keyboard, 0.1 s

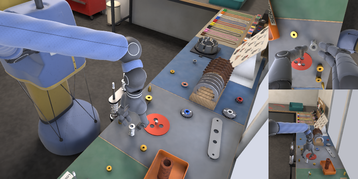R 16 701 537, -1 100 0, -82 -1 57, 34, tips 0 -29 176, 15 27 178, -15 28 178. Base. Camera 782, 2 68 73, 100 -3 0

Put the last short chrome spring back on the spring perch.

> f10 x1
